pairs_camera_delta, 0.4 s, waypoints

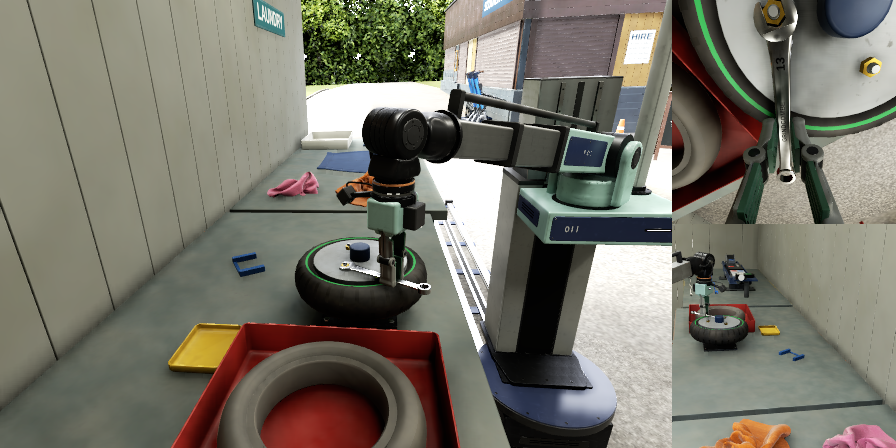R 92 82 631, 4 93 36, 62 -30 72, 12. Base. Camera 429, -3 -93 -36

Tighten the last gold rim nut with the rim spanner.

position x=-38 y=+11 z=-27 rotation rx=+0.7 ry=+27.0 rz=+10.7 grip=-12 | base forward=+0 left=+0 turn_left=+0.0
